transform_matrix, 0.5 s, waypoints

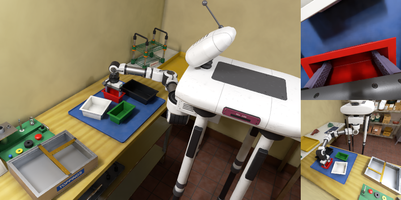R 754 -251 32, 1 1 -100, 100 -8 0, 96. Base. Camera 70 1000 1039, 25 -77 -58, -92 -38 11
matrix: 0.077 0.997 0.006 0.754 0.997 -0.077 0.011 -0.251 0.012 0.005 -1.000 0.032; gripper: 0.096
base: 0.000 0.000 0.000

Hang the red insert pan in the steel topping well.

matrix: 0.081 0.997 0.006 0.754 0.997 -0.082 0.011 -0.245 0.011 0.005 -1.000 0.109; gripper: 0.101
